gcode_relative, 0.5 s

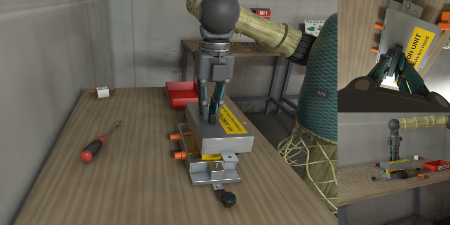R 775 67 144, 0 0 -100, -95 32 0, 16. Base. Camera 1116 522 409, -40 -80 -44, -90 44 2

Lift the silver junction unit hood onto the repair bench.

G91 G1 X-46.7 Y100.4 Z-0.5 A0.0 B0.0 C0.0 S0.0
